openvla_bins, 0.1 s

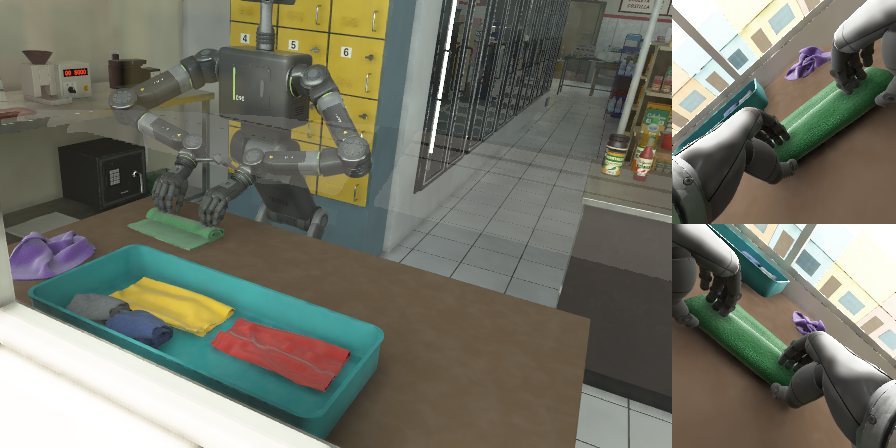R -498 -46 1645, -14 99 8, -28 4 -96, 31, tips 15 24 124, 21 70 125, 4 70 125, -12 71 122, -28 73 109. L -368 -8 1582, -29 94 15, 53 3 85, 31, tips 15 -24 124, 21 -70 125, 4 -70 125, -13 -71 122, -28 -72 109. Base. Camera 1463, 9 -92 -38

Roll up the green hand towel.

128 130 129 128 128 128 82 128 128 128 128 128 128 128 128 128 128 128 128 128 128 128 128 130 129 128 128 128 82 128 128 128 128 128 128 128 128 128 128 128 128 128 128 128 128 128 128
